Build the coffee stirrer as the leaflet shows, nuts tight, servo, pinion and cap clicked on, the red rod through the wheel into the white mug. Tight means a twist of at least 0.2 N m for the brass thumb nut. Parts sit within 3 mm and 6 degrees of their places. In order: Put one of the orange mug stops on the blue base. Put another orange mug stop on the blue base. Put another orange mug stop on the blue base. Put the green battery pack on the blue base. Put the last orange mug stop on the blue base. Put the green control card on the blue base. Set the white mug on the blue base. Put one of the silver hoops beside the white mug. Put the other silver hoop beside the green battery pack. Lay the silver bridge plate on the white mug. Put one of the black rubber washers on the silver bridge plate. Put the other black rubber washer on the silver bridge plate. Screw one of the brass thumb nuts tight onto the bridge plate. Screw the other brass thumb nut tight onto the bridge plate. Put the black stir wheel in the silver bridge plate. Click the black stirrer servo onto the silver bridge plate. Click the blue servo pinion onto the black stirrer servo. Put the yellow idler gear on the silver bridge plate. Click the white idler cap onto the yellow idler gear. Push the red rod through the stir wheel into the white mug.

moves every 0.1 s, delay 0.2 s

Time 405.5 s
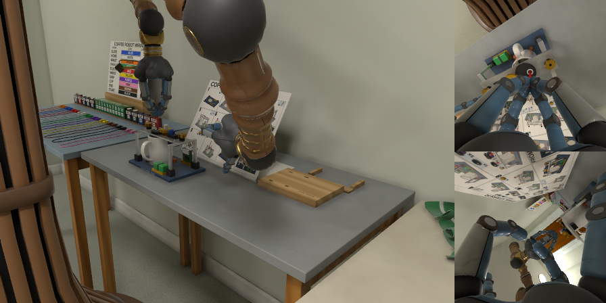C518 R501571523470501595405500470023t500479662i640500663m500522663r355500658e502500382 L443568561501600499411502546001t500509680i510499680m500489680r489500679e396447641

L498501500
L498508500
L499516500
L499519501
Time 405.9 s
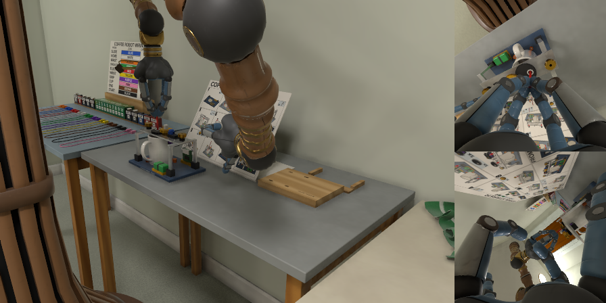C518 R501571523470501595405500470023t500479662i640500663m500522663r355500658e502500382 L442569561501600499411502546001t500509680i510499680m500489680r489500679e396447641

L498519501
L498514500e501509499
L499509500e502504499
L498506500
